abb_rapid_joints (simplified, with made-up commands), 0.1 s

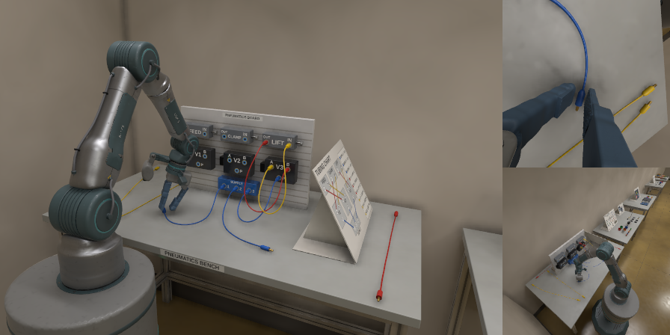R joints -7 27 117 20 50 -52, 443 115 30, -23 24 -94, -65 68 33, 20. Torso joints 75. Base. Camera -523 -722 593, 85 43 -31, 46 -89 3
MoveAbsJ [-6.9,26.9,117.0,20.0,49.9,-51.9], v10, fine, tool0;
g_MoveTo 19.8;
Set_torso [74.7];
Set_base [0.0,0.0,0.0];

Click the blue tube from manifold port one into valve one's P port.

MoveAbsJ [-7.4,27.7,117.7,20.7,48.3,-52.4], v80, fine, tool0;
Set_base [0.0,0.2,0.0];
